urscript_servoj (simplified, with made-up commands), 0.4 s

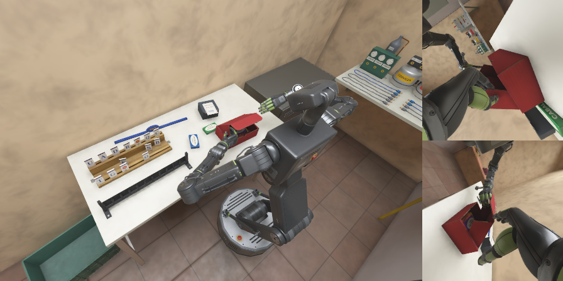R joints 4 80 -11 123 137 -47 -102, 364 -202 180, 45 45 -77, -26 89 37, 96, tips 15 -13 123, 21 106 124, 4 106 125, -12 107 122, -28 104 102. L joints 29 68 -69 132 55 0 -93, 373 81 112, 88 -44 -19, 46 89 8, 0, tips 14 -37 124, 17 -51 124, 5 -49 125, -12 -52 120, -30 -50 109. Torso joints 455. Base. Camera -223 704 1087, 48 -40 -78, -56 -83 8
right: servoj([0.0670, 1.4036, -0.1922, 2.1467, 2.3849, -0.8267, -1.7864])
right: rq_move(0)
right: set_thumb([0.015, -0.013, 0.123])
right: set_index([0.021, 0.106, 0.124])
right: set_middle([0.004, 0.106, 0.125])
right: set_ring([-0.012, 0.107, 0.122])
right: set_little([-0.028, 0.104, 0.102])
left: servoj([0.5091, 1.1796, -1.1958, 2.3010, 0.9680, 0.0017, -1.6152])
left: rq_move(255)
left: set_thumb([0.014, -0.037, 0.124])
left: set_index([0.017, -0.051, 0.124])
left: set_middle([0.005, -0.049, 0.125])
left: set_ring([-0.012, -0.052, 0.120])
left: set_little([-0.030, -0.050, 0.109])
set_torso([0.455])
set_base([0.000, 0.000, 0.0000])

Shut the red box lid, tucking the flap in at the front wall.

right: servoj([0.4317, 1.2899, -0.3940, 2.1094, 2.2414, -0.9506, -1.2624])
right: set_index([0.021, 0.105, 0.124])
right: set_ring([-0.012, 0.106, 0.121])
left: servoj([0.5246, 1.1800, -1.2151, 2.2984, 0.9696, 0.0098, -1.6134])
left: set_thumb([0.014, -0.055, 0.117])
left: set_index([0.019, -0.037, 0.118])
left: set_middle([0.004, -0.043, 0.121])
left: set_ring([-0.012, -0.051, 0.120])
left: set_little([-0.028, -0.047, 0.108])
